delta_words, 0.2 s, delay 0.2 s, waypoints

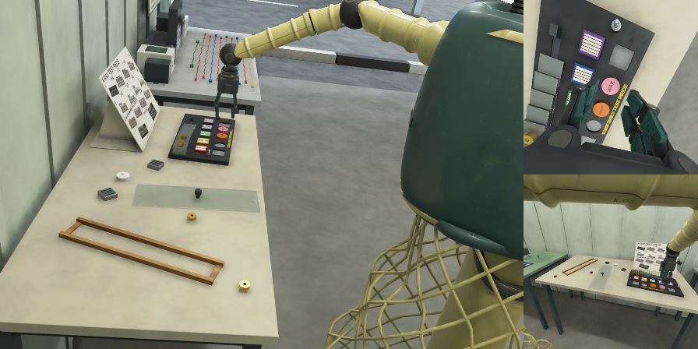R -50 730 1813, 0 100 0, 100 0 6, 50. Base. Camera 835, 6 48 87, 99 -13 0

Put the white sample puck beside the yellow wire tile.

R left 1 up 3 tipaway 0 B500500500
